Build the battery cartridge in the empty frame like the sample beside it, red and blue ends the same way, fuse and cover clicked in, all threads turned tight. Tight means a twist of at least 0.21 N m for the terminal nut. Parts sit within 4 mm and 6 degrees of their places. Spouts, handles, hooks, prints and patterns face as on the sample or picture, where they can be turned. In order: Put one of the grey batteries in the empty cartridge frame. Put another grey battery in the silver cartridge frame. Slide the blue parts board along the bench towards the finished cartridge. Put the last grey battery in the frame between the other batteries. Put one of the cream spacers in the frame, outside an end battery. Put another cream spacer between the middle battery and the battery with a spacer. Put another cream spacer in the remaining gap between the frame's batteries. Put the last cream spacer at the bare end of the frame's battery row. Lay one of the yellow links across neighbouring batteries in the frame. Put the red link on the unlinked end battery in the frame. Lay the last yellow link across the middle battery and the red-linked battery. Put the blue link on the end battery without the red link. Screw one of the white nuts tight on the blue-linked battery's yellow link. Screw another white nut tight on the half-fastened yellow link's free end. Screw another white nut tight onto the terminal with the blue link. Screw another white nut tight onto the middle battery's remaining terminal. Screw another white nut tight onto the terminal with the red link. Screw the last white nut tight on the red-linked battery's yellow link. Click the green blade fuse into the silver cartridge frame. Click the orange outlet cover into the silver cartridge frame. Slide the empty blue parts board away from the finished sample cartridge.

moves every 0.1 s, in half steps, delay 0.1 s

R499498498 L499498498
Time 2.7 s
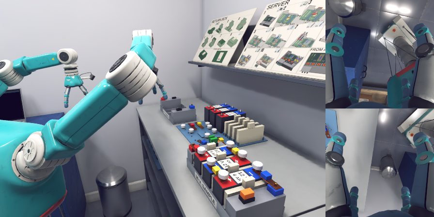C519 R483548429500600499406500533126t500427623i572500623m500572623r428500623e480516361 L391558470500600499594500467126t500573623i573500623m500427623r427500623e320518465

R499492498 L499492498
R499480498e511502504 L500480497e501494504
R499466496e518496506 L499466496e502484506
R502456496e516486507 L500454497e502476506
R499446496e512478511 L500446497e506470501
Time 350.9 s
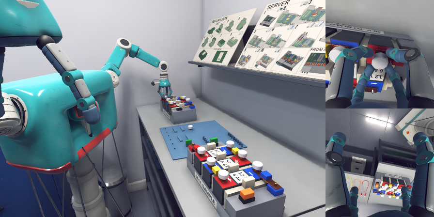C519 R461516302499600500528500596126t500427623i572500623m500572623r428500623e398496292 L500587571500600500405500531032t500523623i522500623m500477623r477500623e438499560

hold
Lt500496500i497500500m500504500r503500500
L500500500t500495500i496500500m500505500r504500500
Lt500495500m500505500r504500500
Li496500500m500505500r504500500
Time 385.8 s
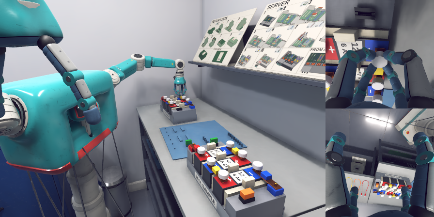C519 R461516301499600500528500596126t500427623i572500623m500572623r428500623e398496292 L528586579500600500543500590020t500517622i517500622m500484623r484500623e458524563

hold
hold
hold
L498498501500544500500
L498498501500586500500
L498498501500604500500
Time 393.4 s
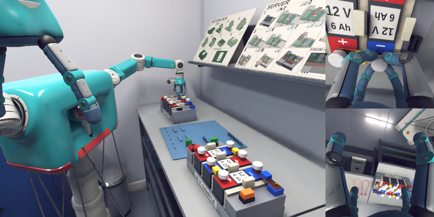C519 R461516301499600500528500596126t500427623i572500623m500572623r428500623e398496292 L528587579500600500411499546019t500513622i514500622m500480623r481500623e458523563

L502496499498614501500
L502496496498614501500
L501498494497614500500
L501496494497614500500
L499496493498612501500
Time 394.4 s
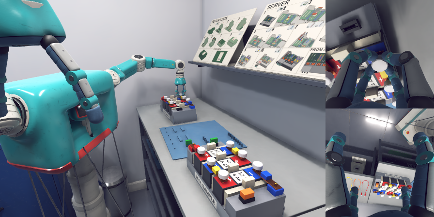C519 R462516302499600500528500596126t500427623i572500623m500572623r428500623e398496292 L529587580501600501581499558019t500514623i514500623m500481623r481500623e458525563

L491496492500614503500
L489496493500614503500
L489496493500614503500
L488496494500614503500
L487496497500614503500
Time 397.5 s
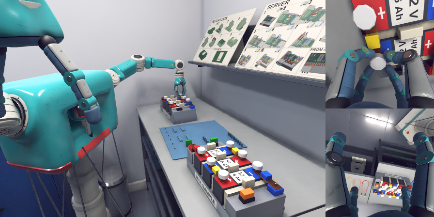C519 R461516301499600500528500596126t500427623i572500623m500572623r428500623e398496292 L528587579500600500442500419029t500519622i520500623m500476623r477500623e458525564

L500498500500380500500i502500500m500502500
L500498500500380500500r500500501
L507498499500380497500i498500500
L517498502502378496500i492500499
L525498508503374495500i486500498
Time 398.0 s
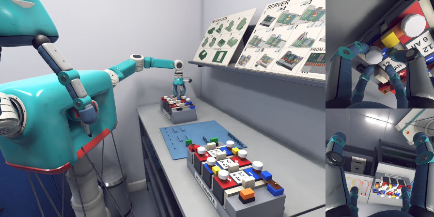C519 R460516301499600500528500596126t500427623i572500623m500572623r428500623e398496292 L524587578497600499544501410032t500522623i535500625m500476623r477500623e457524564

L514506504500376500500i490500498
L499498498502378499500i497500499
L493494498502378499500
L498498501502378499500i501500500r500500499
L507500502500380497500
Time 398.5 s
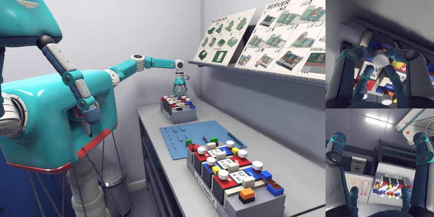C519 R461516301499600500528500596126t500427623i572500623m500572623r428500623e398496292 L527587579499600500600501500034t500524624i522500623m500477623r476500624e458525563

L515500503502378496500
L523500509503374495500t500487497
L507506502500376500500t500495499
L496496498499378498500t500499500r498500501
L494494499499380498500
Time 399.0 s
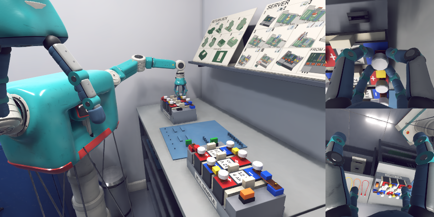C519 R462516302498600500528500596126t500427623i572500623m500572623r428500623e398496292 L529587579499600500545500589032t500522623i523500623m500477623r478500622e458525563

L498498501500380500500t500501500
L506500501502380499500
L513500503502378496500r506500499
L522500508503374495500r512500498
L511508504498376501500
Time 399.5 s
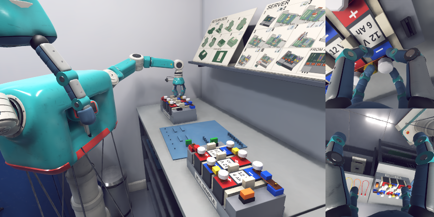C519 R460516301499600501528500596126t500427623i572500623m500572623r428500623e398496292 L526586579500600500442500582032t500523623i523500623m500478623r470500624e457524564

L497498500500386500500r502500500
L493492498502428499500
L498496501500472500500r499500500
hold
hold
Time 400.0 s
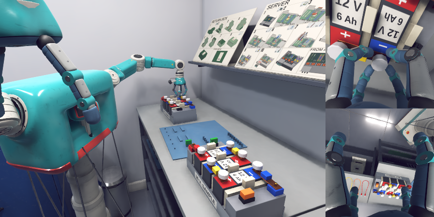C519 R461516301499600500528500596126t500427623i572500623m500572623r428500623e398496292 L528587579500600500402500518032t500523623i523500623m500477623r477500623e458524563

L499498498t500496500i496500500m500504500r504500500
Lt500495500i495500500m500505500r505500500
Lm500505500
Lt500495500i495500500m500500499r501500500
Lt500495500i495500500m500500499
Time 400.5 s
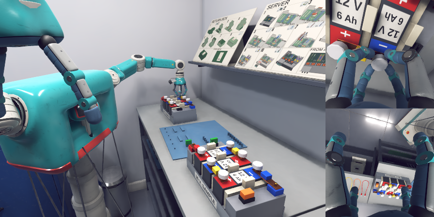C519 R461516301499600500528500596126t500427623i572500623m500572623r428500623e398496292 L528587579500600500402500518027t500519623i520500623m500479624r479500624e458524563

Lt500495500i494500499
Lt500499500i494500500
Lt500495497i492500496m500508497r509500496
Lt500485491i478500487m500523488r524500487
Lt500480488i473500481m500529483r529500482
L500498500500508500500m500527484r528500483
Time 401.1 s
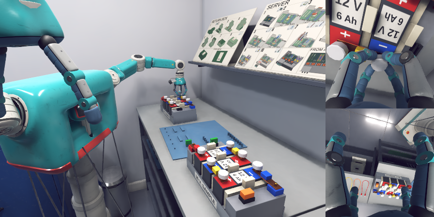C519 R461516301499600500528500596126t500427623i572500623m500572623r428500623e398496292 L528587579499600500402499518021t500514622i515500623m500480622r481500623e458524563

L500496500500546500500m500528484
L500496500500586500500t500482489i473500482m500528483r528500483e497490497
L500496500499606498500t500480487i471500479m500531480r531500480
L502496499499610498500t500477484i468500475m500534476r534500476
L500496497500612500500t500476483i467500473m500535475r536500474
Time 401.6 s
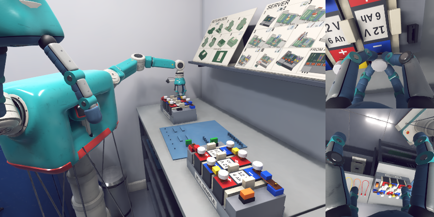C519 R461516302499600500528500596126t500427623i572500623m500572623r428500623e398496292 L528587580500600500430500572020t500513622i514500622m500480622r481500622e458523563

L502496496500612500500
L501496494498612501500
L499496493498612501500
L499496493498612501500
L498496491498612501500
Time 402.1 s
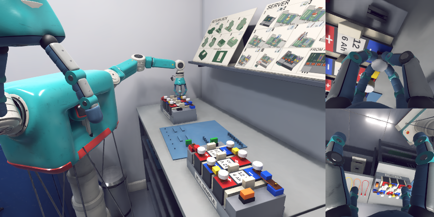C519 R461516302499600500528500596126t500427623i572500623m500572623r428500623e398496292 L528587580500600501524499597019t500514622i514500622m500481622r481500622e458524563

L495496491498614501500
L495496491498614501500
L492496491498612501500
L492496491498612501500
L491496492500612503500
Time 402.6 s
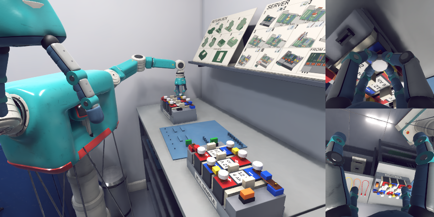C519 R462516302499600500528500596126t500427623i572500623m500572623r428500623e398496292 L529587580501600501595499530019t500514622i514500622m500481622r481500622e459524563

L489496493500612503500
L488496494500612503500
L488496494500612503500
L486496496500612503500
L486496499500612503500
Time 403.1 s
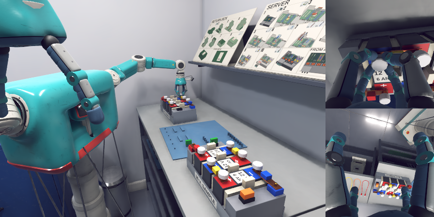C519 R462516302498600500528500596126t500427623i572500623m500572623r428500623e398496292 L529587579501600500575500434019t500514622i515500622m500481622r482500622e459525563

L487496500500612503500
L487496500501610502500
L488496502501610502500
L490496503501612502500
L491496505501612502500
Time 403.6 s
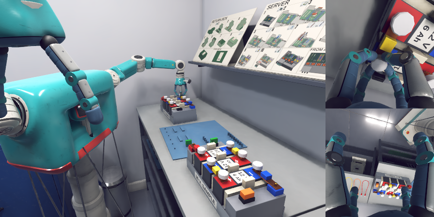C519 R462516301499600500528500596126t500427623i572500623m500572623r428500623e398496292 L529587579501600500482500402019t500513622i515500622m500480622r482500622e458525564

L491496505501610502500
L494496505501610502500
L494496505501604502500
L497496505500566500500
L497496505500524500500
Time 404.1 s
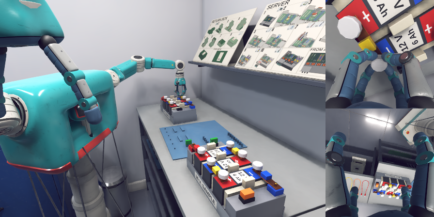C519 R461516301499600500528500596126t500427623i572500623m500572623r428500623e398496292 L528587579500600500409500458019t500513622i514500622m500480622r482500622e458526564

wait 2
Lt500487493i480500489m499520490r520500490
Lt500499500i499500500m500501500r501500500
L498496504t500502500i501500500m500499500r499500500
L498496504500490500500t500503500i502500500m500498500r498500500
L497496503500450500500t500503499i504500499m500497499r497500499
L498496501500406500500t500503500r496500500
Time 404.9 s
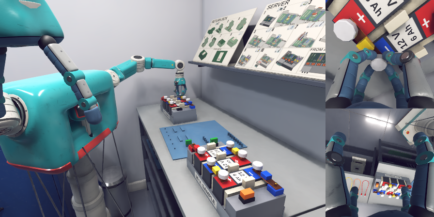C519 R461516301499600500528500596126t500427623i572500623m500572623r428500623e398496292 L528587579500600500408500461025t500516622i516500623m500478623r480500623e458526564

L500498503500384500500i503500500m500497500r499500500
L500500500500380500500i502500500m500499500
L498498501500380500500t500501500m500502500e503492497
L497498500500380500500m500503500
L498496501500380500500i499500499
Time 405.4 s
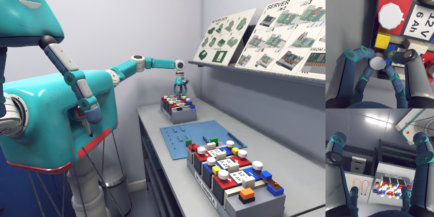C519 R461516301499600500528500596126t500427623i572500623m500572623r428500623e398496292 L528587579500600500482500402030t500518622i522500623m500475623r478500623e458525564

L500498500500380500500i498500499
L500498500500380500500
L497498500500380500500i498500499
L497498500500380500500i497500499
L498498501502380499500
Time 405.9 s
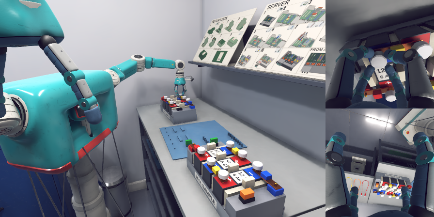C519 R461516301499600500528500596126t500427623i572500623m500572623r428500623e398496292 L528587579500600500580500439028t500519622i522500623m500478623r479500623e458525563

L498498501502380499500t500499499
L497498500500380500500t500498499i497500500
L506498501500380497500t500494498
L515498503500378497500t500488496i500500501
L516502507502376499500t500483495i501500500
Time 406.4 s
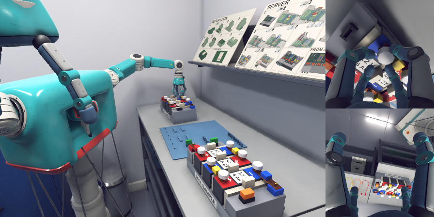C519 R460516301499600500528500596126t500427623i572500623m500572623r428500623e398496292 L526586578499600500591501541040t500531625i519500622m500478623r479500623e457524564

L501502502500376500500t500490496
L493496498500378500500t500493498
L495496497500380500500
L499498496500380500500
L505498496500380497500
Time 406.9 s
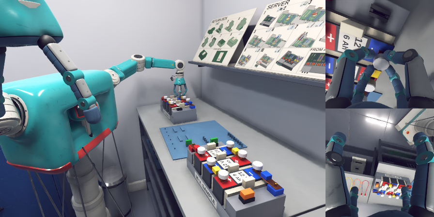C519 R461516302499600500528500596126t500427623i572500623m500572623r428500623e398496292 L527587580499600500503500600026t500517621i520500622m500477623r476500623e458524563

L513498500502378496500t500498499r508500498
L521498506502376496500t500504501r514500496
L507500499499378498500t500504501r506500498
L497496497499386498500t500503501r501500500
L496498498500428500500
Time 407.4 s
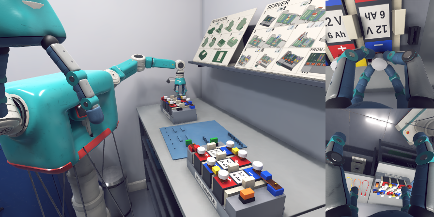C519 R462516302499600500528500596126t500427623i572500623m500572623r428500623e398496292 L528587580500600500412500548025t500517621i520500622m500478622r479500622e458524563

L498498501500472500500
hold
hold
Lt500499502i498500501m500503501r503500501
L500498500t500498502i497500501m500504501r504500501
